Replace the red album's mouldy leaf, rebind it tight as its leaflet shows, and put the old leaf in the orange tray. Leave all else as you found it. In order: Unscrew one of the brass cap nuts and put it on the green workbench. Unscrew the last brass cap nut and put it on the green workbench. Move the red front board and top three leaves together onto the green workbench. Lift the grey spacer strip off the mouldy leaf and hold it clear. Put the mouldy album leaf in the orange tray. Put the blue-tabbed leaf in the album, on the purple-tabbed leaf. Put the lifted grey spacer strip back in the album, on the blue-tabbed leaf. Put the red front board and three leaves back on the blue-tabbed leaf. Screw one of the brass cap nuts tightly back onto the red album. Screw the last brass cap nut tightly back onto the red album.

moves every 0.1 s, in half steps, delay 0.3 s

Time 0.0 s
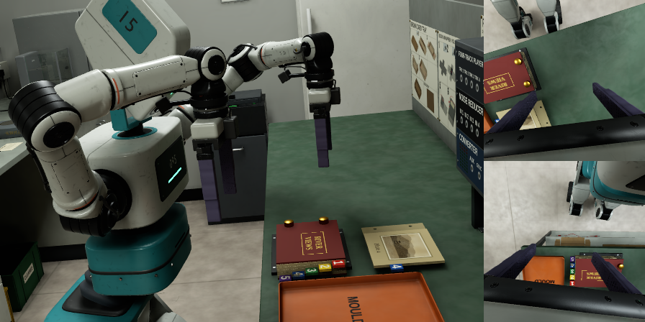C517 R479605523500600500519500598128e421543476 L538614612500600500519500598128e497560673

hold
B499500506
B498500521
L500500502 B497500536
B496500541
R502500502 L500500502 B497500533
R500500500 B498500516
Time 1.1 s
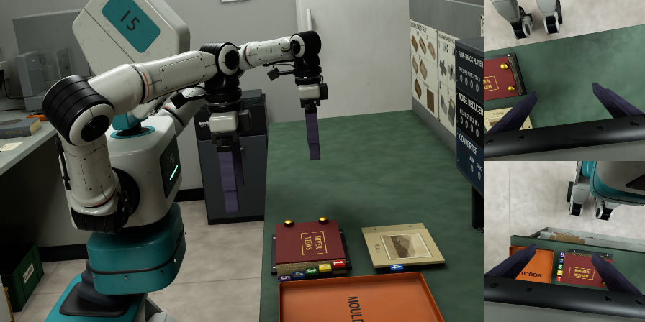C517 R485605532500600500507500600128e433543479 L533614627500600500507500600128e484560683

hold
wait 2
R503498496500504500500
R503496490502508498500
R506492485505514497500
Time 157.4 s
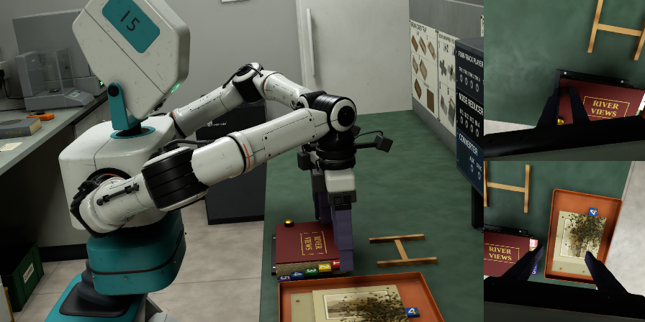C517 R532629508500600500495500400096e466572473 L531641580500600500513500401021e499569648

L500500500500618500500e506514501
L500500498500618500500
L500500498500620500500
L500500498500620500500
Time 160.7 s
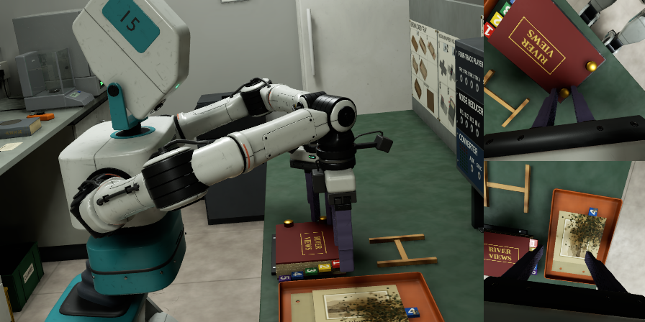C517 R532630508500600500495500400096e466572473 L531642580500600501418500557031e503579649

L500500500500380500500
L500500500500380500500e492478497
L500500500500382500500
L500500500500382500500
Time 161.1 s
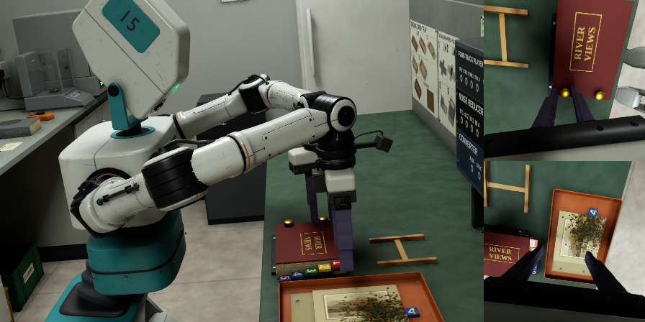C517 R532629508500600500495500400096e466572473 L531642580500600500408500460031e502576649

L500500500500380500500
L500500500500380500500
L500498500500382500500
L500500500500382500500
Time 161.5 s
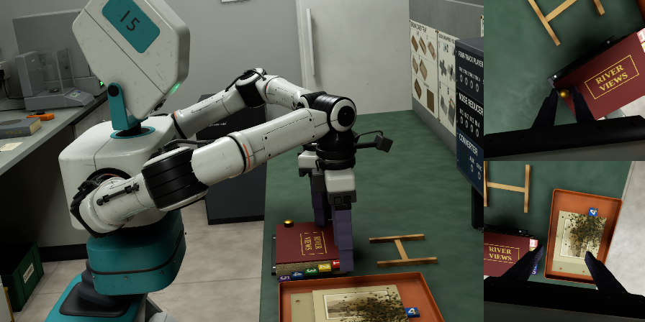C517 R532629508500600500495500400096e466572473 L531642580500600500464500407031e500572648

L500500500500382500500
L500500500500380500500e487472490
L500498500500380500500
L498500500500382500500
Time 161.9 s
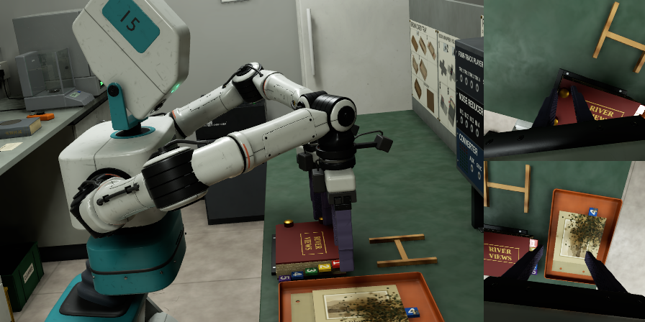C517 R532629508500600500495500400096e466572473 L531642580500600500550500414031e499569648

L500500500500390500469
L500500500500430500500
L500500500
hold
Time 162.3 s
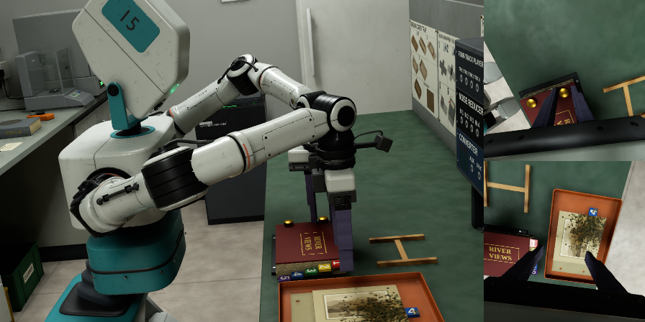C517 R532629508500600500495500400096e466572473 L531642580500600500599500486031e496563646

hold
hold
L500500500502550500500
L500500500502600500500
L500500500500618502500
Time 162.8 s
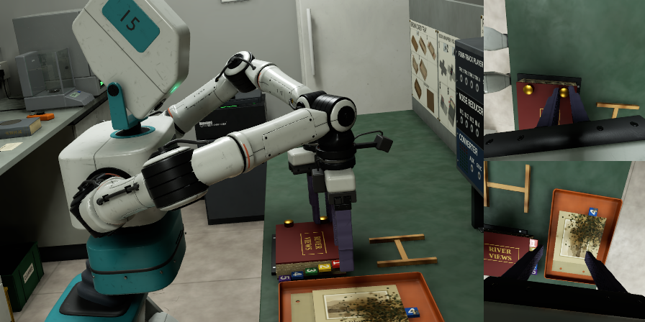C517 R532629508500600500495500400096e466572473 L531642580501600500599500517021e495561645

L500500500498618502500
L500500500500618500500
L500500500500618500500
L502500500500620500500
